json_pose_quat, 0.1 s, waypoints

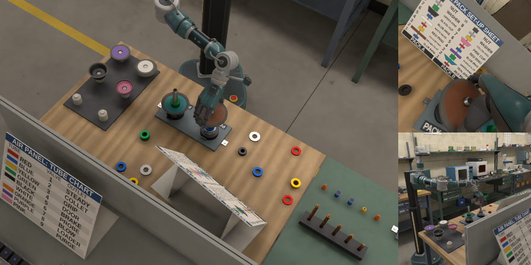R 728 -132 1006, 3 2 -100, 77 -63 1, 96, tips 15 -19 119, 21 115 119, 4 114 123, -12 110 120, -28 105 102. Base. Camera 1716 -339 2506, -52 8 -85, 10 99 4
{"arm": {"position": [0.728, -0.132, 1.006], "rotation": [0.003, -0.904, -0.428, -0.017], "gripper": 0.096, "thumb": [0.015, -0.019, 0.119], "index": [0.021, 0.115, 0.119], "middle": [0.004, 0.114, 0.123], "ring": [-0.012, 0.110, 0.120], "little": [-0.028, 0.105, 0.102]}, "base": [0.000, 0.000, 0.000]}

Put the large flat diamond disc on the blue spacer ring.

{"arm": {"position": [0.728, -0.133, 0.994], "rotation": [0.030, -0.901, -0.426, -0.077], "thumb": [0.013, -0.007, 0.122], "index": [0.021, 0.107, 0.122], "middle": [0.005, 0.103, 0.125], "ring": [-0.010, 0.103, 0.122], "little": [-0.029, 0.106, 0.101]}}
